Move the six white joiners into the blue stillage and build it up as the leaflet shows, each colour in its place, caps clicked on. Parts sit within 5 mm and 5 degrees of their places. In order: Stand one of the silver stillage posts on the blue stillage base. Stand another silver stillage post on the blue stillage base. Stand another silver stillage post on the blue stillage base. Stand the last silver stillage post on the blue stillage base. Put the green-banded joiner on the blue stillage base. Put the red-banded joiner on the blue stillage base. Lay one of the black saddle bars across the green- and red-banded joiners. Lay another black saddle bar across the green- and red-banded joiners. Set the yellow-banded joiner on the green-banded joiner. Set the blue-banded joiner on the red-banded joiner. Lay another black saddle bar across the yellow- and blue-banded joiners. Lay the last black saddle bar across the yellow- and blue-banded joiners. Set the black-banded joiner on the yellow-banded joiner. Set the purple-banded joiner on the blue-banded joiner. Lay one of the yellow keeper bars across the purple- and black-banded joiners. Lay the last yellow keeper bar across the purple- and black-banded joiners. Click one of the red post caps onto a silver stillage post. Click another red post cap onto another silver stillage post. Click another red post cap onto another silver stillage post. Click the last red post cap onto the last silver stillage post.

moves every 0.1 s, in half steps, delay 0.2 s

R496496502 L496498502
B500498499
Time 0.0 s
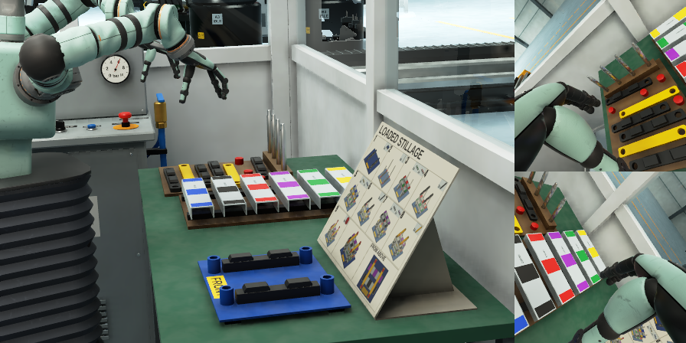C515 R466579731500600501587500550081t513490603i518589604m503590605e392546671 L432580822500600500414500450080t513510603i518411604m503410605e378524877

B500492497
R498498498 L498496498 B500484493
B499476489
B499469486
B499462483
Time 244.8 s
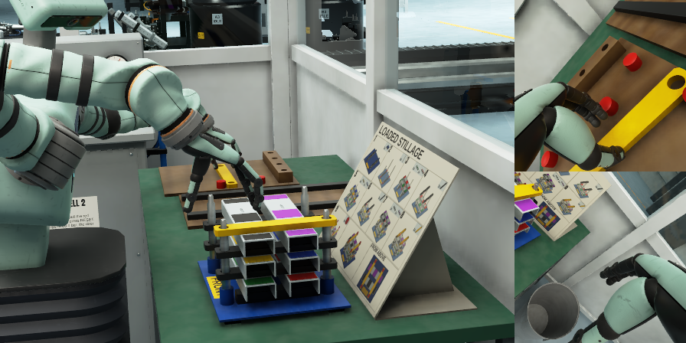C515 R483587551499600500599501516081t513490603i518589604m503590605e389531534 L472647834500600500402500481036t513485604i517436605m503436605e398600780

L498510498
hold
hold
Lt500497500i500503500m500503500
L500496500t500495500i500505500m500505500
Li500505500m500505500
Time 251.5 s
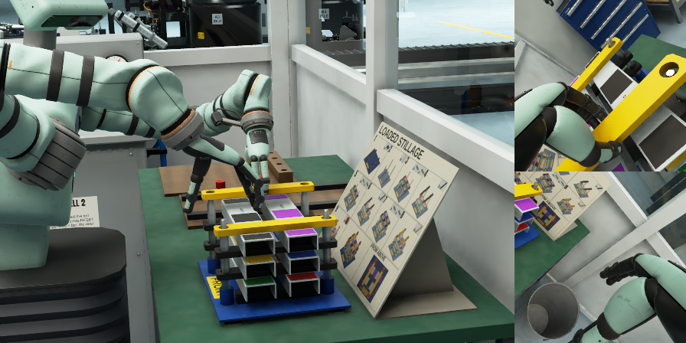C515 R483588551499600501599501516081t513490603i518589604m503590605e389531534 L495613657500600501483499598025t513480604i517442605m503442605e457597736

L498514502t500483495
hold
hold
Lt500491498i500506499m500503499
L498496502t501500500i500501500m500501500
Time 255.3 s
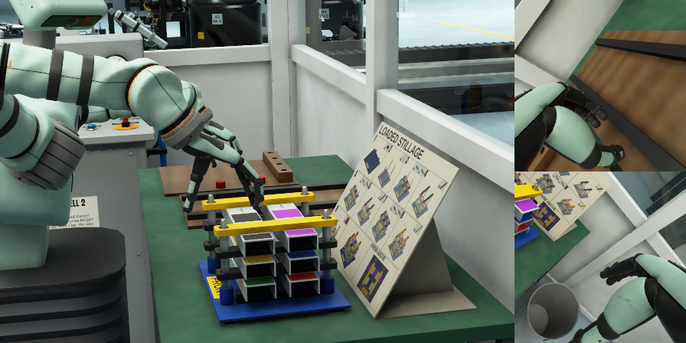C515 R483587551499600501599501516081t513490603i518589604m503590605e389531534 L472634792500600500400500503035t513484604i517437605m503437605e378594782

L488522561500480498500
L492512533
L497502510502496500500
hold
hold
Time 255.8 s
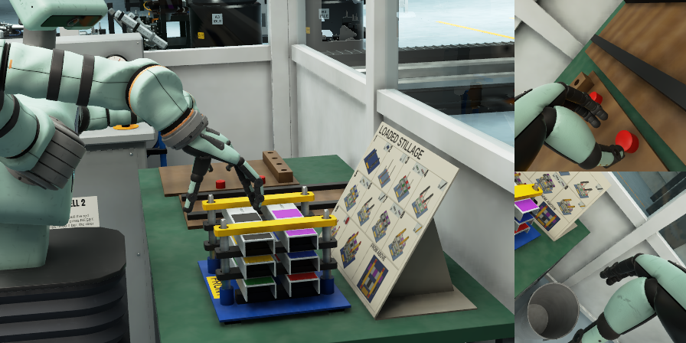C515 R483587551499600500599501516081t513490603i518589604m503590605e389531534 L469642810500600499401500484035t513484604i517437605m503437605e378598781

L498498498
hold
L498498498
L498498496
hold
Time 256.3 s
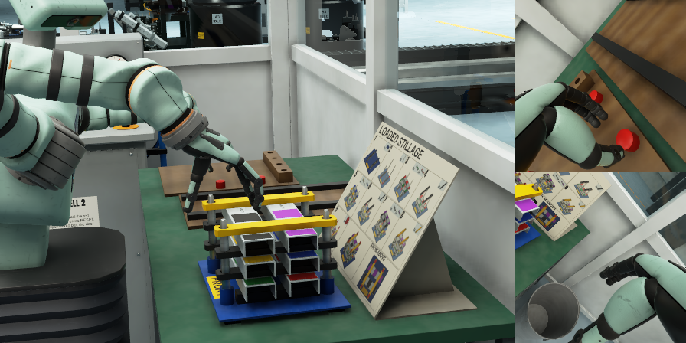C515 R483587551499600500599501516081t513490603i518589604m503590605e389531534 L469642810500600500401500484035t513484604i517437605m503437605e378598781

hold
hold
L500518498
L500540498
L498542500
L498532500
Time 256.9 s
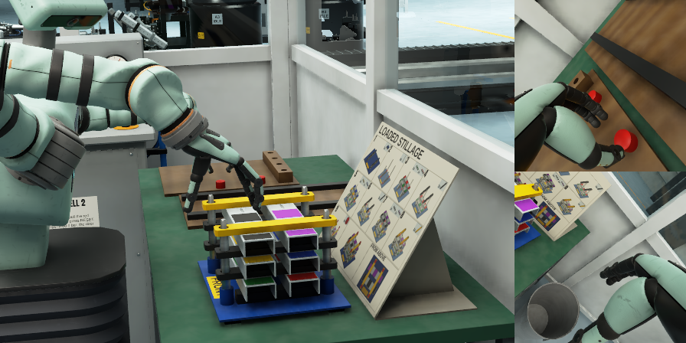C515 R483587551499600500599501516081t513490603i518589604m503590605e389531534 L469644810500600500401500483035t513484604i517437605m503437605e379599781

L498516500
hold
L498498498
hold
Lt500498500i500503500m501503500
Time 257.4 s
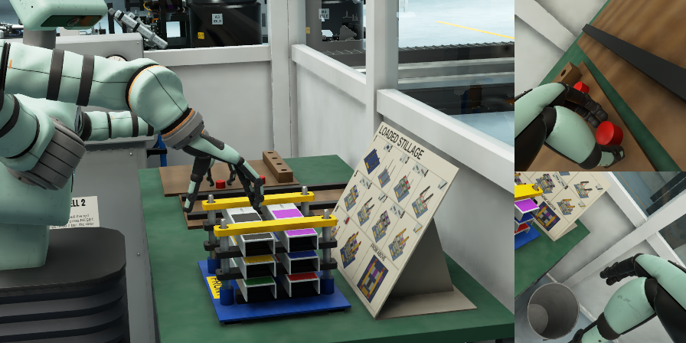C515 R483587551499600500599501516081t513490603i518589604m503590605e389531534 L469651810500600500401500484035t513484604i517437605m503437605e379603779

Lt500495500i500505500m501505500
Li500505500m500505500
L498496500t500496500i500505500m500505500
Lt500497500i500505500m500505500
Lt500497500i500505500m500505500
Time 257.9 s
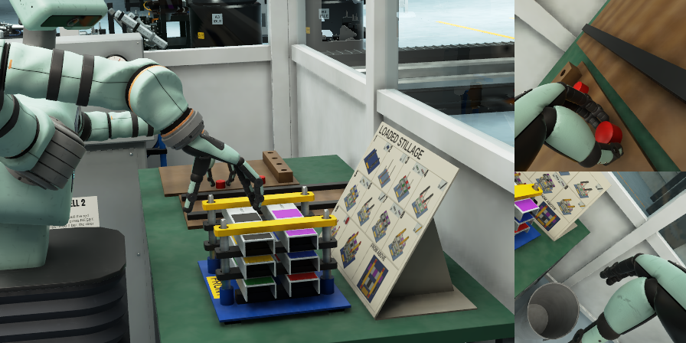C515 R483587551499600500599501516081t513490603i518589604m503590605e389531534 L469652810500600500401500484027t513481604i517441605m504441605e379603779

L498498500t500496500i500505500m500505500
Lt499500500i500501500m500501500
Lt500494499i500504499m500501499
Lt501488497i500507497m500503498
L498492500t501484496i500509497m500504498
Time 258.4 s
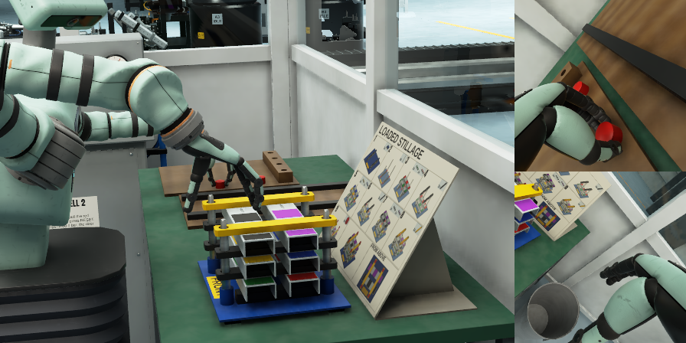C515 R483587551499600500599501516081t513490603i518589604m503590605e389531534 L469652810500600500401500484021t513480605i517446606m504446606e379603779

L498470498
L500448494t501487497m500505499
L506442470500504500500t501490498i499507499m500504499
L514444443500506500500
L522454421500508500500t501489497i499507498e502480506
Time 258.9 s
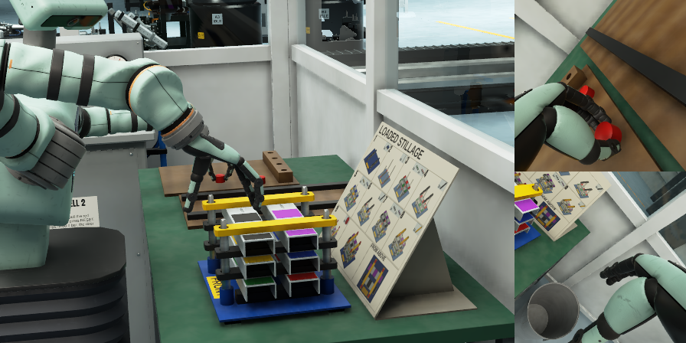C515 R483587551499600500599501516081t513490603i518589604m503590605e389531534 L470645809500600500401500484018t513477604i518447605m503446605e378598781

L527466408500508500500t502487496i500508497m501505498e510488505
L529470402498508500500t502486496i500509497
L527468400498510500500t502485496
L527470400498510500500
L527470402498510500500
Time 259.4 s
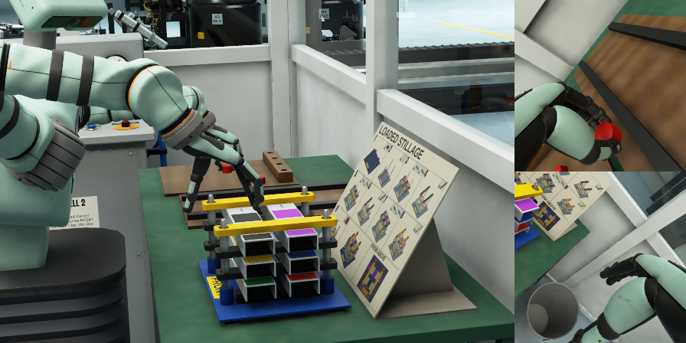C515 R483587551499600500599501516081t513490603i518589604m503590605e389531534 L477634785500600500400500491018t513477604i518447605m504446605e381593783

L527470402498510500500e544500501
L527468400498510498500e550508498
L529468400498510498500e561508494
L529470402500508500500e569510491
L527470402498508500500
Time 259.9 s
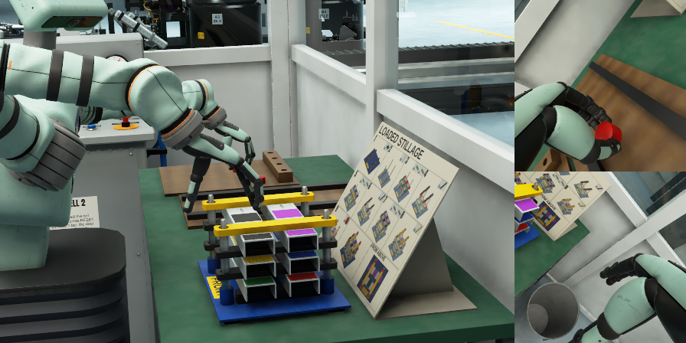C515 R483587551499600500599501516081t513490603i518589604m503590605e389531534 L484628761500600500400500499018t513477604i518447605m504446605e391592783

L527470402498510500500
L527470402498510500500
L527468402498510498500
L527468402500510498500
L527470404500508500500e587506456
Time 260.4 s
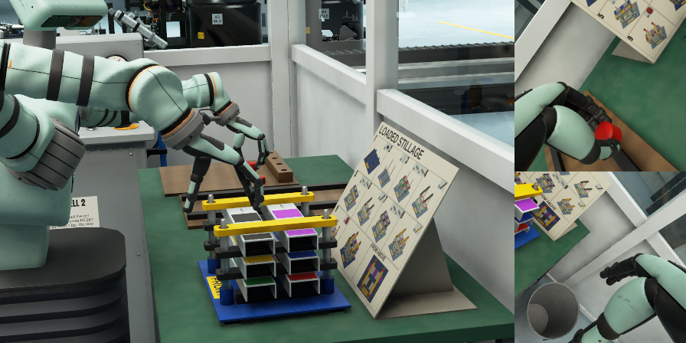C515 R483587551499600500599501516081t513490603i518589604m503590605e389531534 L493619731499600500400499508018t513477604i518447605m504446605e416594777

L527470404498508500500e586504450
L527470402498510500500e582496446
L527470404498510498500e579492440
L525470404498510498500e573490435
L525474402498508500500e569488429
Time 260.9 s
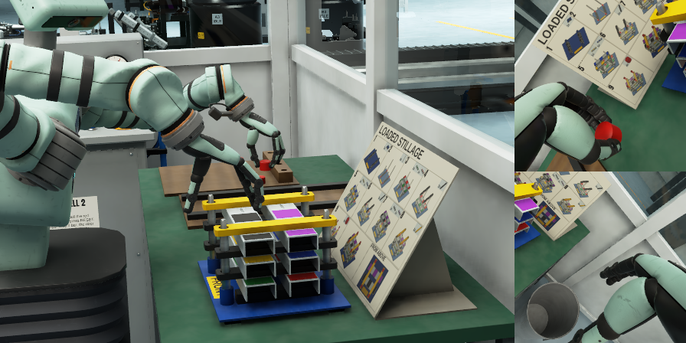C515 R483588551499600500599501516081t513490603i518589604m503590605e389531534 L501613706499600500401499516017t513477604i518447605m504446605e436593766

L527476402498508500500e564486424
L527480402500510498500e556488422
L527482402500510498500e550490417
L527486402498508498500e544492415
L527490402498508498500e536494412
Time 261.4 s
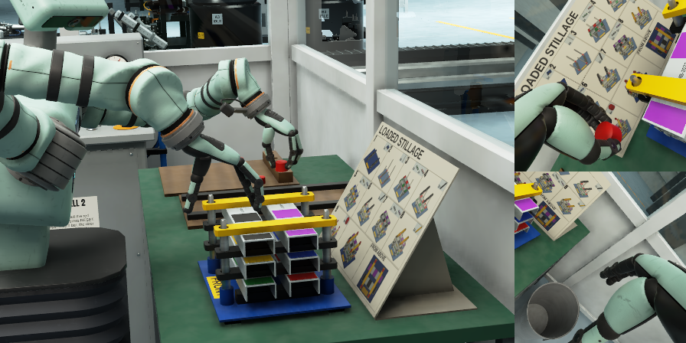C515 R483588551499600500599501516081t513490603i518589604m503590605e389531534 L509606678499600501403499525017t513477604i518447605m504446605e455589746

L527492402498510498500
L527496402498510498500
L529498402498508498500
L529498404498508498500t503486496i499510497m500506498
L527498410496508498500
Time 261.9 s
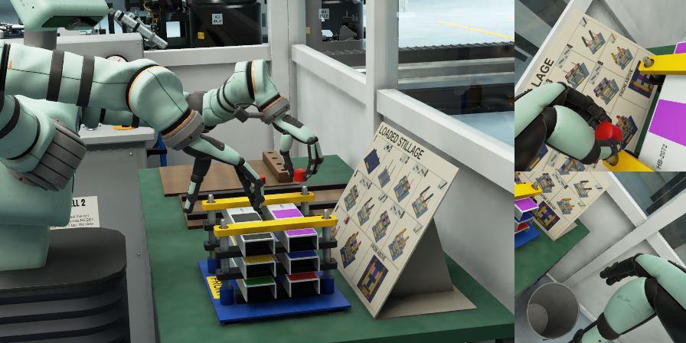C515 R483588551499600500599501516081t513490603i518589604m503590605e389531534 L517604650499600501406499533017t513477604i518447605m504446605e465585721

L524496416496508498500
L521496429498506498500
L516498445498506498500
L508498471
hold
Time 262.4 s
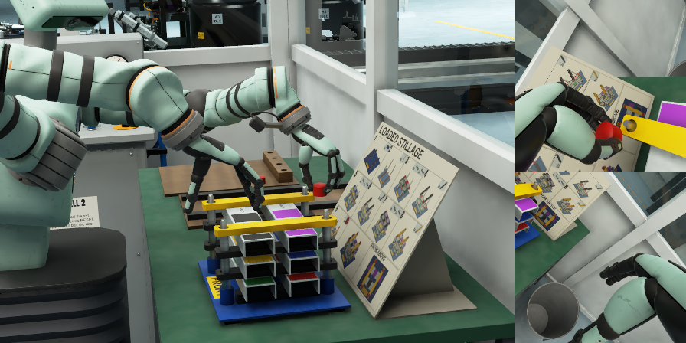C515 R483588551499600500599501516081t513490603i518589604m503590605e389531534 L525604625499600501408498540017t515477604i518447606m504447605e466580696

hold
hold
hold
L498496502500500498500t500485496
L498506502498500498500
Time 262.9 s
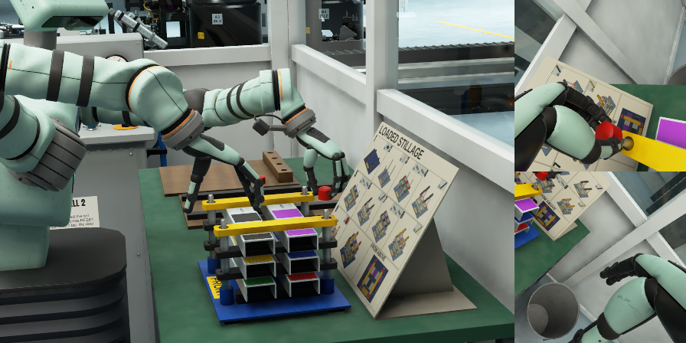C515 R483588551499600500599501516081t513490603i518589604m503590605e389531534 L526605621499600500409500541017t515477604i518447606m504447605e465579691

L498524506496500500500
L499530508496500500500
L500524504
L498514502
hold
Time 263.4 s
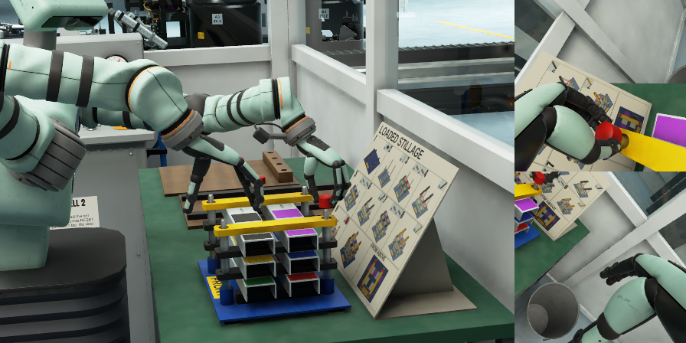C515 R483588551499600501599501516081t513490603i518589604m503590605e389531534 L527609622500600498409501541017t514477604i518447606m504447605e465582693

hold
L496496502
hold
L498502504t501478492i499514494m500507497
L498508502t502474490i499517493m500508496
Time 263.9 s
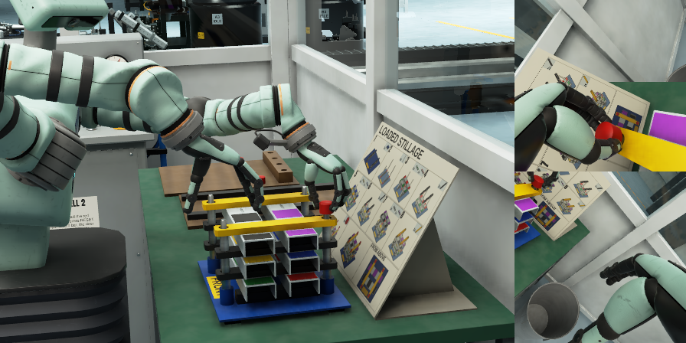C515 R483588551499600501599501516081t513490603i518589604m503590605e389531534 L527611622500600498409501541017t514477604i518447605m504447605e465583693

L496510502t502473489i499518493m500510496
L496508502
L498506502
L498508502
L498512502
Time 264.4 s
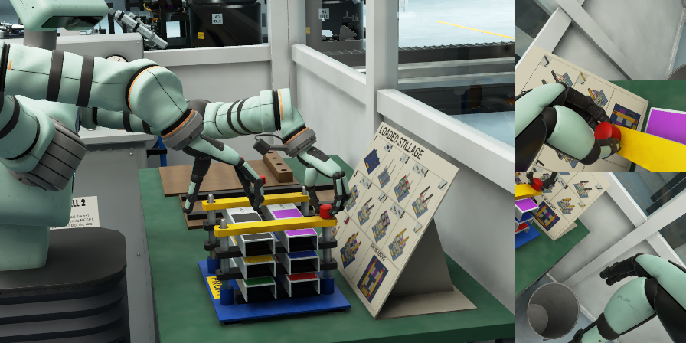C515 R483587551499600501599501516081t513490603i518589604m503590605e389531534 L527614622500600498409501541016t513476604i518448605m503447605e465585694

L500516504
L500516504
hold
hold
L500500502t501487496i499509497m500505498
L500490502t499500500i500499500m500500501
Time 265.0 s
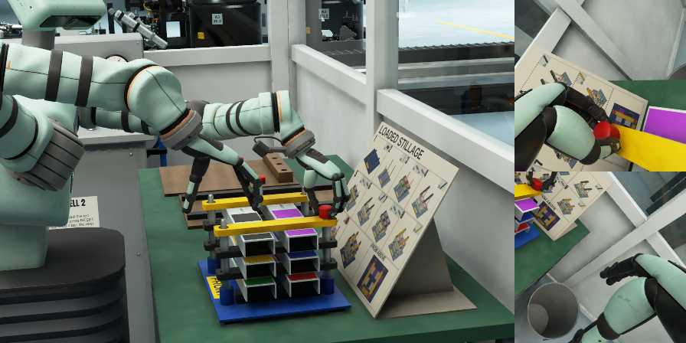C515 R483587551499600501599500516081t513490603i518589604m503590605e389531534 L526614622501600498409502541015t514476604i518448605m503447605e465585693

Lt500501500m500499500
L496492504t500501500i500498500m500498500
Lt500501500i500498500m500498500
L496490502t500501500i500498500m500497500
L498474502t500508500i500490500m500492500
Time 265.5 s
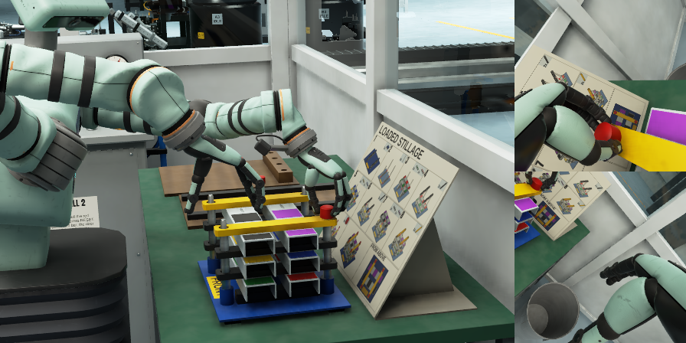C515 R483588551499600501599501516081t513490603i518589604m503590605e389531534 L527614622500600498409501541021t514479604i518446605m503445605e465585694

L497456508t499508500i500490500
L492450533500496500500t499505500i500493500m501495500
L487454563500494500500t499501500i500498500m501498500
L485480589500492500500t500499500
L482504605500492500500
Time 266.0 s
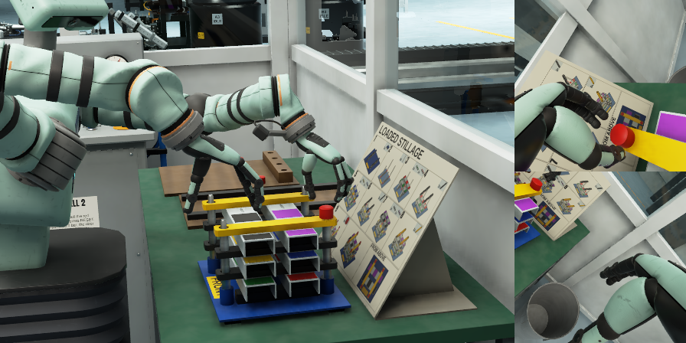C515 R483588550499600501599501516081t513490603i518589604m503590605e389531534 L526606625500600498408501540036t513486604i518436606m503437605e465582696

L482514607500492502500
L482516607502490502500
L482516607502490502500
L480516607502492502500
L480516609502492502500
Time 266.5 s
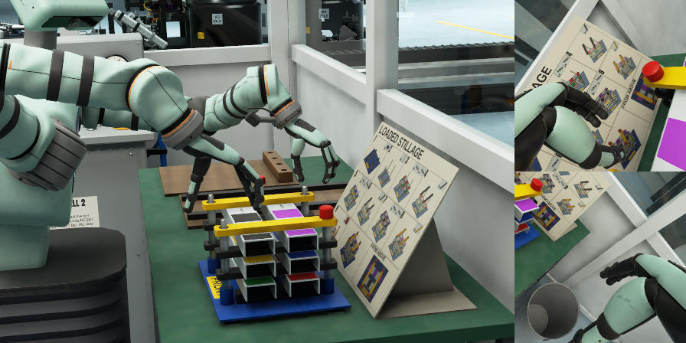C515 R483588551499600501599501516081t513490603i518589604m503590605e389531534 L522607654501600498405502532036t513485604i518436606m504437605e463590726

L482516609502490502500
L482518607500490502500
L482518607500490502500
L482516609502492502500
L482516609502492502500
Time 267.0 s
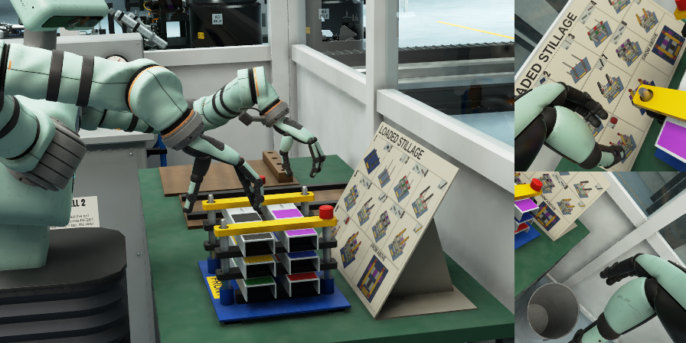C515 R483587551499600501599501516081t513490603i518589604m503590605e389531534 L518611680501600498403502524036t513485604i518436606m504437605e455594744

L482516607500490500500
L482516607502490500500
L482516605502490502500
L482516605500490502500
L482516605500492500500
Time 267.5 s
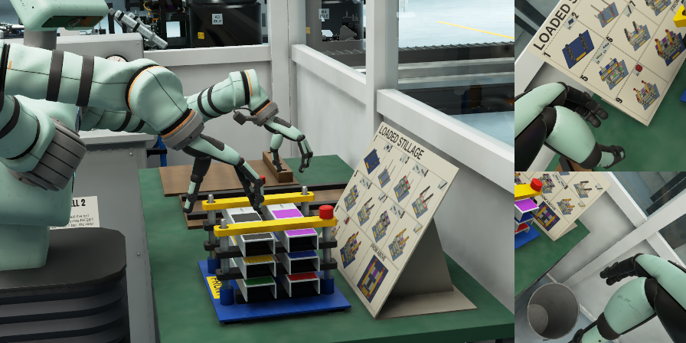C515 R483587551499600501599501516081t513490603i518589604m503590605e389531534 L513617713501600499401501515036t513485604i518436606m504437605e435596766

L482514605502492500500e441504534
L482514605502490500500e446504528
L482516605502490500500
L482516605502490500500
L482516605502490500500
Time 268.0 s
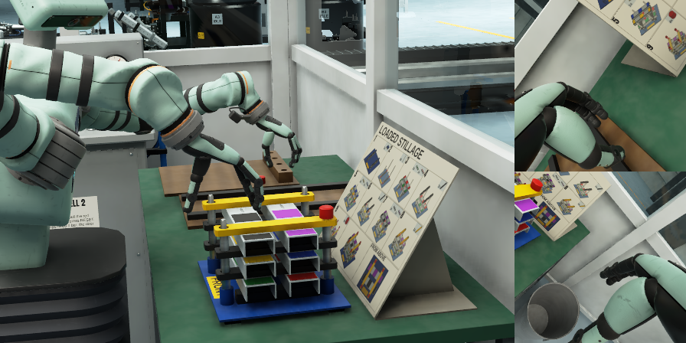C515 R483587551499600501599501516081t513490603i518589604m503590605e389531534 L509621739501600499400501507036t513485604i518436606m504437605e421596774

L482516605500492500500
L482514603500492500500
L482514603502490500500
L482516603502490500500
L482516603502490500500
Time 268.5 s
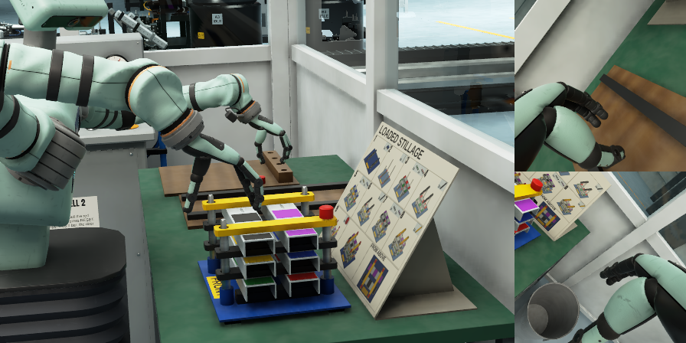C515 R483587551499600501599501516081t513490603i518589604m503590605e389531534 L504626768501600499400501499036t513485604i518436606m504437605e409595779

L482516603502490500500
L482514603502490500500
L483514601502490500500
L485518597502492500500
L486524585502492500500
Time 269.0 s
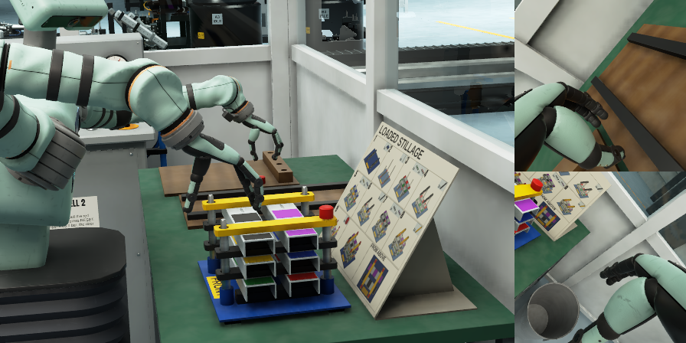C515 R483587551499600501599501516081t513490603i518589604m503590605e389531534 L499632801500600499401500489036t513485604i518436606m504437605e406595780

L490536555502494500500
L496542528
L497526510
L498506500
hold
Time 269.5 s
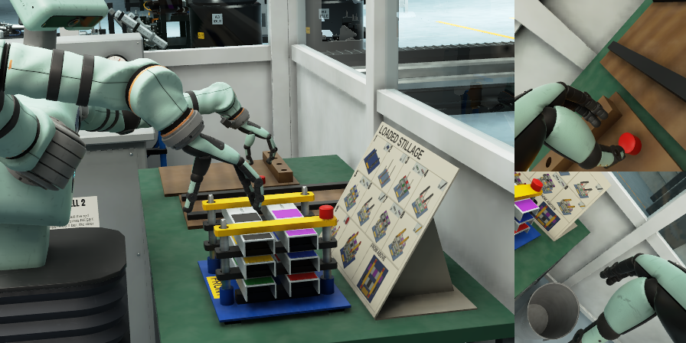C515 R483587551499600500599501516081t513490603i518589604m503590605e389531534 L497640817500600499401500484036t513485604i518436606m504437605e411598778

hold
hold
hold
L500496500
hold
hold
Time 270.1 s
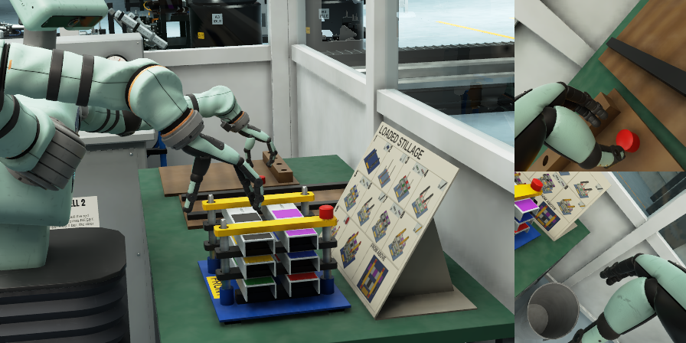C515 R483587551499600500599501516081t513490603i518589604m503590605e389531534 L497642817500600500401500484036t513485604i518436606m504437605e412598778

L498518496
L498538494
L498542496500498500500
L498534500
L498518500
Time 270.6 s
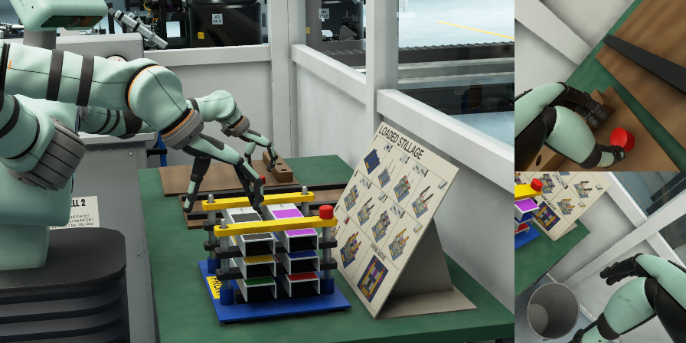C515 R483587551499600500599501516081t513490603i518589604m503590605e389531534 L497646817500600500401500484036t513485604i518436606m504437605e412600777

L498502498
hold
hold
Lt500497500i500504500m500503500
L498498500t500495500i500506500m500505500
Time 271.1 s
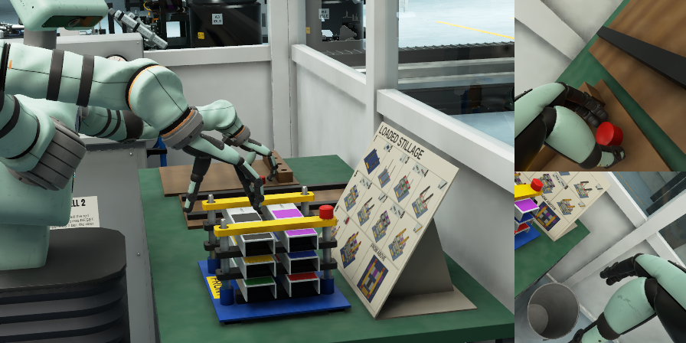C515 R483587551499600500599501516081t513490603i518589604m503590605e389531534 L497651817500600500401500483036t513485604i518436606m504437605e412602776

Li500506500m500505500
Lt500496500i500506500m500505500
Lt500496500i500506500m500505500
Lt500496500i500506500m500505500
Lt500496500m500505500
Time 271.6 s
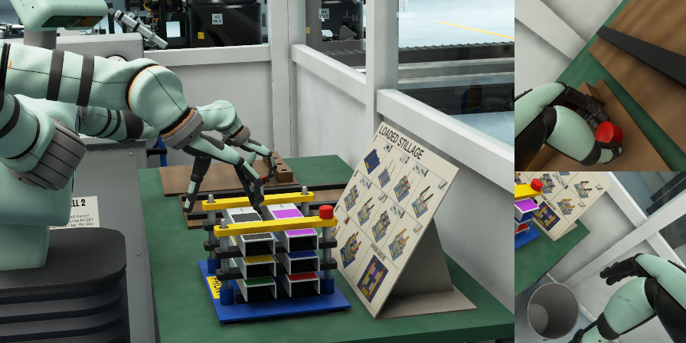C515 R483587551499600500599501516081t513490603i518589604m503590605e389531534 L497652817500600500401500483024t513480604i518444606m504443605e413603776

Lt500501500i500501500m500505500
Lt500494498i499505498m500501499
Lt501488497i499508497m500502498
L496492500t501482495i499510496m500503498
L496470498
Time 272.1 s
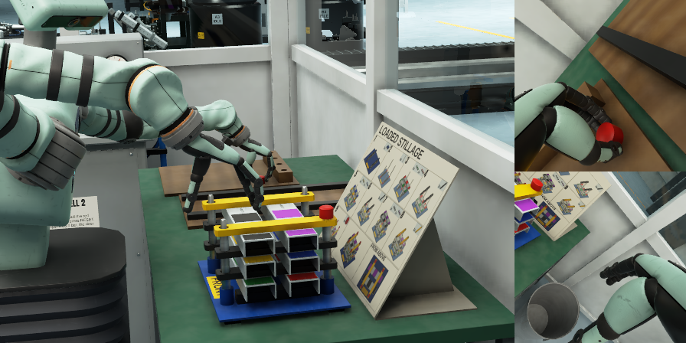C515 R483587551499600500599501516081t513490603i518589604m503590605e389531534 L497652817500600500401500483019t513479604i518447605m504447605e413602776

L498448494i500510497
L496440472500502500500t502485496
L494444445500504500500m500504498
L492456419500504500500
L489466403500504500500
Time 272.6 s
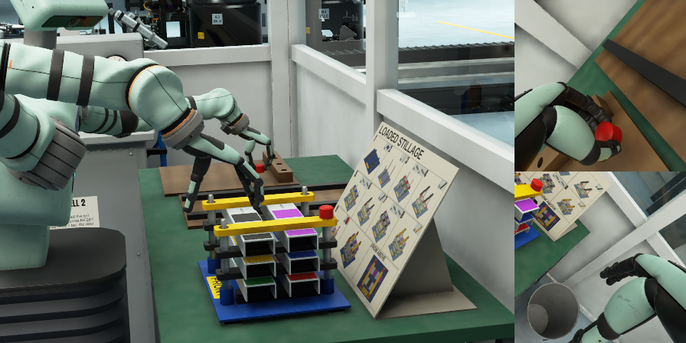C515 R483587551499600500599501516081t513490603i518589604m503590605e389531534 L496641813500600500401500484018t512478604i518447605m503447605e409599778

L487472397498506500500
L489472397e475490506
L489472397498504500500
L489472397498506500500
L489472397498506502500
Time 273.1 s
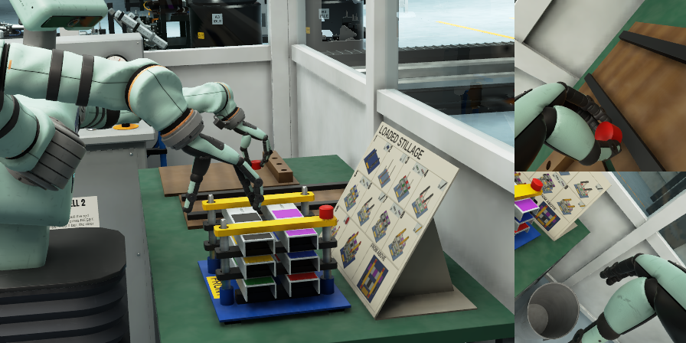C515 R483587551499600500599501516081t513490603i518589604m503590605e389531534 L494633787501600501401501488018t513478604i518447605m503447605e398594782

L489470397498506500500
L489472397496506500500
L489472399
L489472397498506500500
L489470397
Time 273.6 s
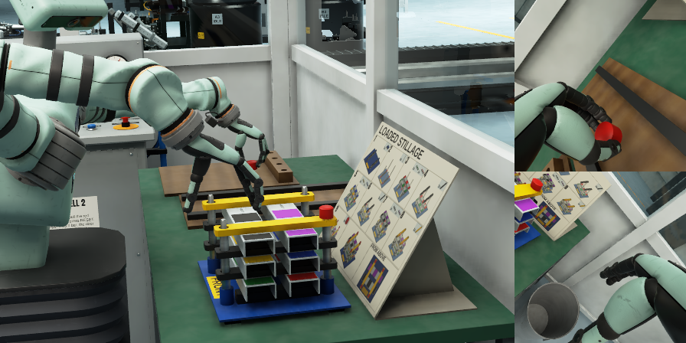C515 R483587551499600500599501516081t513490603i518589604m503590605e389531534 L492626759501600501400501493018t513478604i518447605m503447605e398590783

L489470399498506500500e549508488
L491472399498506502500
L489472397498506502500
L489470399
L489470399498504500500
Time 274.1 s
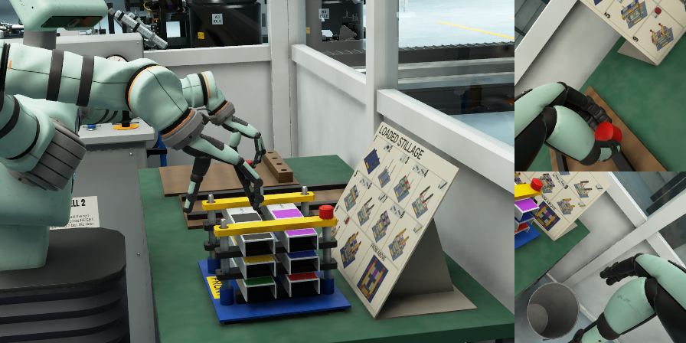C515 R483587551499600500599501516081t513490603i518589604m503590605e389531534 L489619730500600500400500497018t513478604i518447605m503447605e410590780

L489472399500506500500
L489472399500506500500e584492452
L489470401498506500500
L489472399498506500500
L489474399
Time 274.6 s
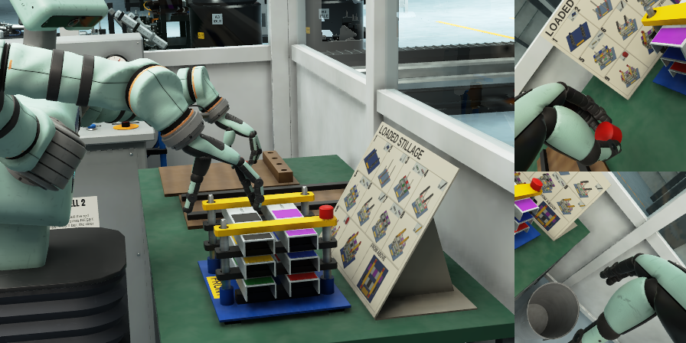C515 R483587551499600500599501516081t513490603i518589604m503590605e389531534 L487611700500600500400500502018t513478604i518447605m503447605e437587767

L489476399498504500500
L489478399498506500500e568474419
L487482399498506500500e560478414
L487486399498506500500e551474409
L487488399498506500500e543476407
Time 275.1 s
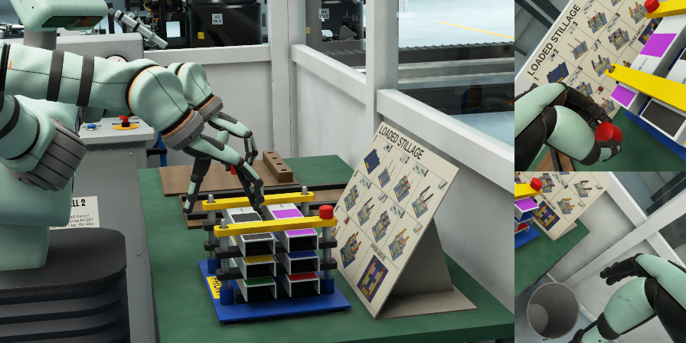C515 R483588551499600500599501516081t513490603i518589604m503590605e389531534 L485605671500600500400500507018t513478604i518447605m503447605e457578746

L487492399e537482404
L489494399498504500500e529488404
L489494399498506500500e521492405
L487496399498506500500e513498403
L489498399498506498500e505502402
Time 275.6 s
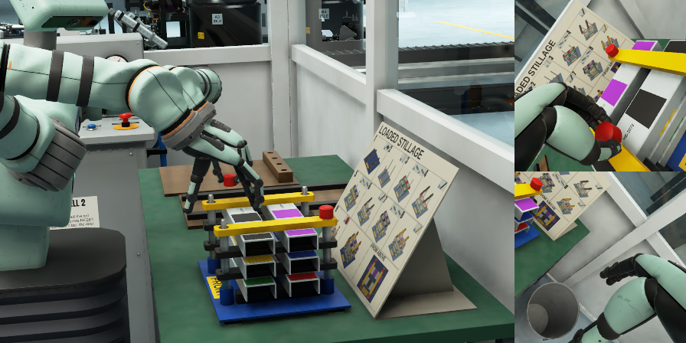C515 R483588551499600500599501516081t513490603i518589604m503590605e389531534 L482604645500600501401500510018t513478604i518447605m503447605e465572724

L491496405e499502410
L488496413496504500500e494506417
L491498427496504500500e491508431
L494496443498504500500e490508447
L496496470
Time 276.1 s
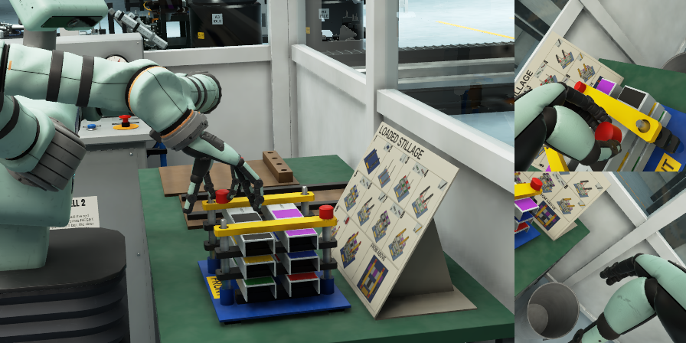C515 R483588550499600501599501516081t513490603i518589604m503590605e389531534 L480604616500600501401500515018t513478604i518447605m503447605e466570694

hold
Lt503487496i499509497m501503499
Lt502489498i499507498m501502500
L498496502498500498500
hold
